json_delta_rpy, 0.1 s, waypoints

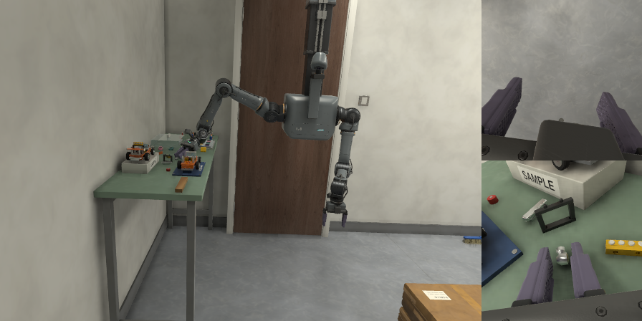R 269 -781 873, 73 -53 -44, -59 -81 0, 25. L 450 107 583, 0 0 -100, 0 -100 0, 94. Base. Camera 2078 -379 1325, -97 -2 -25, -3 100 5

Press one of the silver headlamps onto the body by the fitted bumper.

{"right": {"position": {"x": 8.1, "y": -3.7, "z": -4.0}, "rotation": {"roll": 0.2, "pitch": 0.0, "yaw": 0.5}, "grip": 0.00}, "left": {"position": {"x": -0.1, "y": -0.1, "z": 0.3}}}
